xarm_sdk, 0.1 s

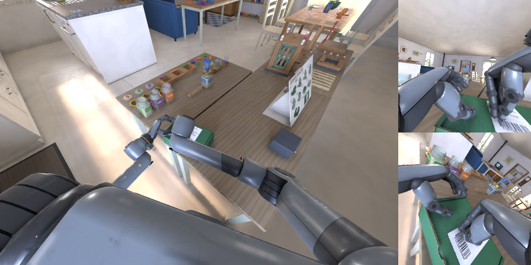R 486 220 917, 1 0 -100, 93 36 1, 0, tips 14 41 122, 24 49 124, 6 51 124, -13 51 121. L 507 292 929, 61 -63 -47, -77 -36 -52, 47, tips 18 -16 124, 27 -79 125, 6 -80 125, -16 -80 121. Base. Head 18 54. Camera 119 22 1483, 57 18 -81, 30 -95 0
right.set_servo_cartesian([486.0, 219.5, 917.3, 179.6, 0.3, 111.3])
right.set_gripper_position(0)
right.move_thumb(14.5, 40.5, 122.4)
right.move_index(23.7, 49.4, 124.5)
right.move_middle(5.6, 50.6, 124.4)
right.move_ring(-12.9, 51.1, 120.9)
left.set_servo_cartesian([506.8, 291.7, 929.1, -131.8, -45.3, -103.4])
left.set_gripper_position(415)
left.move_thumb(18.3, -16.2, 123.7)
left.move_index(26.5, -79.5, 124.8)
left.move_middle(5.6, -79.7, 124.7)
left.move_ring(-15.6, -80.3, 120.9)
base.move(0.0, 0.0, 0.0)
head.move(17.6, 53.7)

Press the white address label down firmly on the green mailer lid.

right.set_servo_cartesian([460.5, 225.2, 913.7, 180.1, 0.2, 111.5])
right.move_thumb(15.8, 50.1, 119.0)
right.move_index(23.3, 46.3, 122.9)
right.move_middle(5.6, 47.7, 123.3)
right.move_ring(-13.4, 51.0, 120.9)
left.set_servo_cartesian([507.5, 291.5, 925.5, -131.8, -45.0, -103.3])
left.set_gripper_position(476)
left.move_thumb(13.4, -9.3, 123.6)
left.move_index(26.2, -78.9, 124.9)
left.move_middle(5.6, -79.5, 124.7)
left.move_ring(-15.4, -80.1, 120.9)
